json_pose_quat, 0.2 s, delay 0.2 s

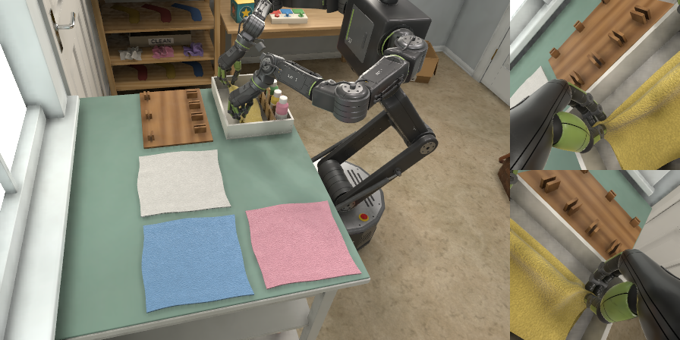R 526 -101 859, -9 0 -100, 98 18 -8, 2, tips 17 42 122, 23 58 125, 7 58 125, -10 43 56, -22 42 51. L 531 107 859, -9 1 -100, -98 17 9, 2, tips 18 -40 123, 25 -57 125, 7 -57 125, -10 -43 56, -22 -42 51. Base. Camera 809 1174 1682, -22 -68 -70, -97 24 7
{"right": {"position": [0.526, -0.101, 0.859], "rotation": [0.032, -0.641, -0.766, 0.028], "gripper": 0.002, "thumb": [0.017, 0.042, 0.122], "index": [0.023, 0.058, 0.125], "middle": [0.007, 0.058, 0.125], "ring": [-0.010, 0.043, 0.056], "little": [-0.022, 0.042, 0.051]}, "left": {"position": [0.531, 0.107, 0.859], "rotation": [0.031, 0.643, -0.764, -0.030], "gripper": 0.002, "thumb": [0.018, -0.040, 0.123], "index": [0.025, -0.057, 0.125], "middle": [0.007, -0.057, 0.125], "ring": [-0.010, -0.043, 0.056], "little": [-0.022, -0.042, 0.051]}, "base": [0.000, 0.000, 0.000]}

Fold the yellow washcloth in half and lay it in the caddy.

{"right": {"position": [0.538, -0.102, 0.849], "rotation": [0.045, -0.640, -0.766, 0.041], "gripper": 0.000, "thumb": [0.018, 0.063, 0.112], "index": [0.021, 0.047, 0.120], "middle": [0.006, 0.047, 0.119], "ring": [-0.010, 0.043, 0.057], "little": [-0.021, 0.042, 0.052]}, "left": {"position": [0.542, 0.108, 0.850], "rotation": [0.046, 0.645, -0.762, -0.041], "gripper": 0.000, "thumb": [0.018, -0.065, 0.112], "index": [0.021, -0.043, 0.119], "middle": [0.005, -0.045, 0.119], "little": [-0.021, -0.041, 0.051]}}
